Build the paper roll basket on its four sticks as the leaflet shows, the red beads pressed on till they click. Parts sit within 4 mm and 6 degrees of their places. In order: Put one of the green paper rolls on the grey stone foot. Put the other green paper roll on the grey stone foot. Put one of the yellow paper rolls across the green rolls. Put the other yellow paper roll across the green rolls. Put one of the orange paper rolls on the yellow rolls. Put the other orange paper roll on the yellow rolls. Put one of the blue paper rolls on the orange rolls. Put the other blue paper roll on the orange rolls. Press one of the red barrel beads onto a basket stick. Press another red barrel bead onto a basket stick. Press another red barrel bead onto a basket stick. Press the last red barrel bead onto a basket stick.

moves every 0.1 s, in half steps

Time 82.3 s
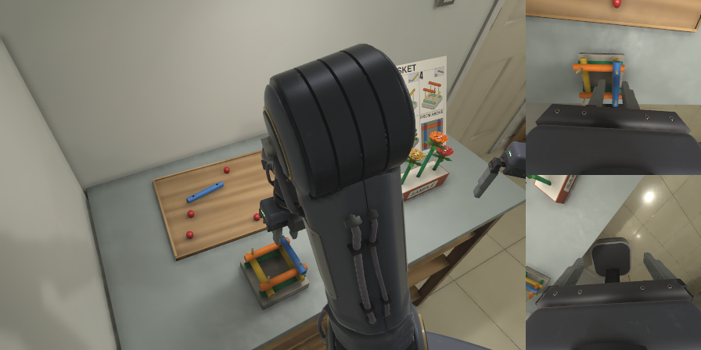C547 R630631363500600500596500472110e647541293 L515657355500600500593500538029e514540303

L444494554499538502500
L444498554499538502500
L444502554500538500500
L443504556502540501500
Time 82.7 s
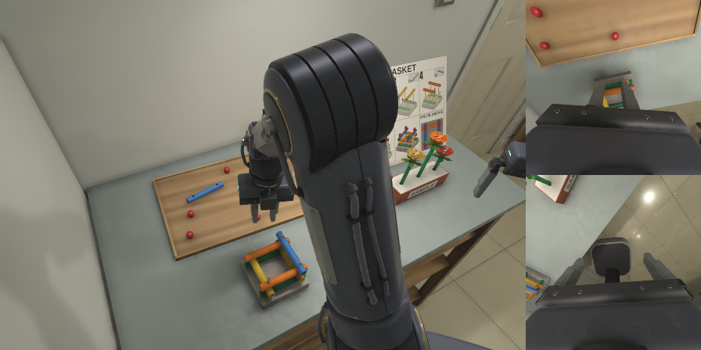C547 R630631363500600500596500472110e647541293 L503657367500600500599500511029e514542313

L443506556502540501500
L446508555500538500500
L446510555500538500500
L446512555502538501500
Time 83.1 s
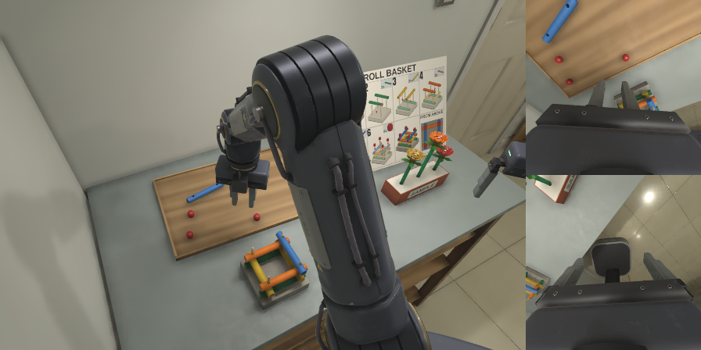C547 R630631363500600500596500472110e647541293 L491659380500600500598500482029e511548325

L444514554502540501500
L447516553502538501500
L447518553502538501500
L447520553502538501500
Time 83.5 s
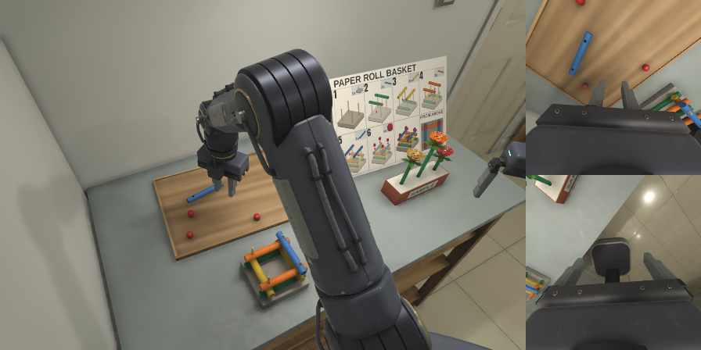C547 R630631363500600500596500472110e647541293 L479663392500600500589500455029e506557335

L447524553500538500500
L450526552500540500500
L456532545502538501500
L462534537502536501500
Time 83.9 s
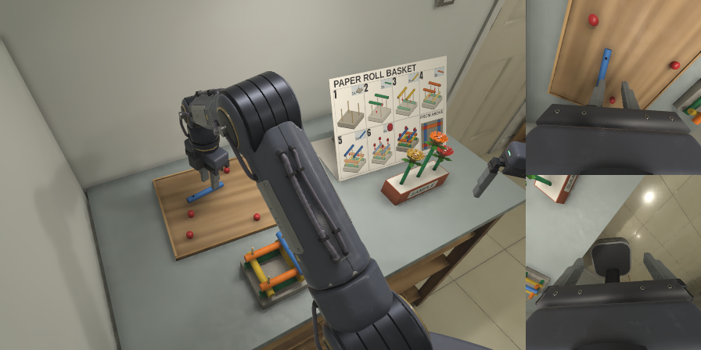C547 R630631363500600500596500472110e647541293 L468669403500600500573500432029e499569343

L476530524502530501500
L490522510502522501500
L498510504
hold
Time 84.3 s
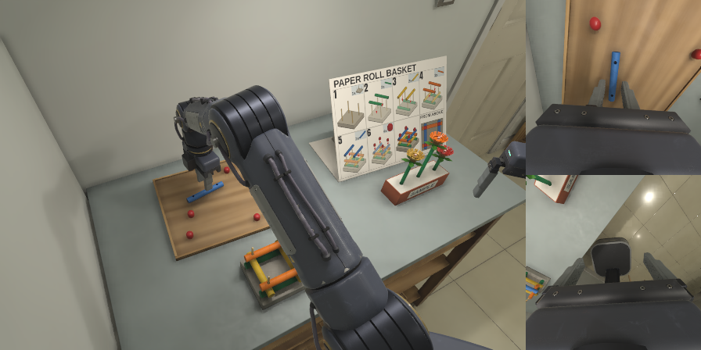C547 R630631363500600500596500472110e647541293 L465674407500600500561500421029e497575347

L502498496500500500500
hold
L501498498
L499508497
L499522497
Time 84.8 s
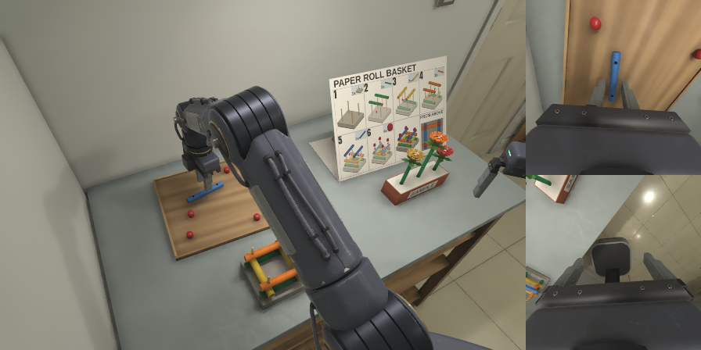C547 R630631363500600500596500472110e647541293 L465675407500600500561500420029e496576347

L502532496
L501534498
L501526498
L501516498
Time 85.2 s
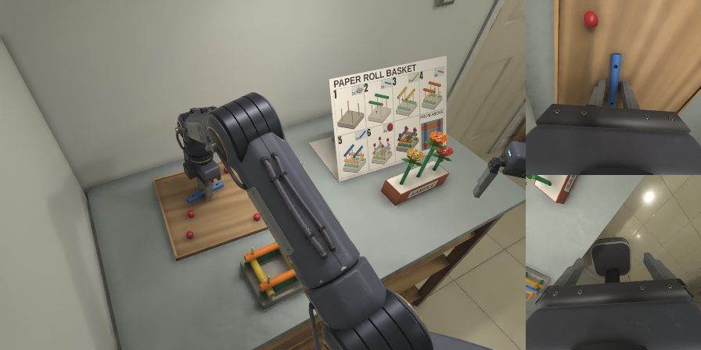C547 R630631363500600500596500472110e647541293 L465682406500600500561500420029e495580349

hold
hold
hold
L501498498499500502496
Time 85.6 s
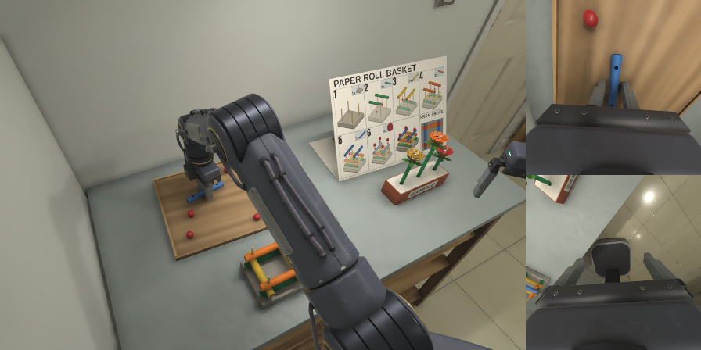C547 R630631363500600500596500472110e647541293 L465683407500600500561500421029e495580349

hold
hold
hold
hold
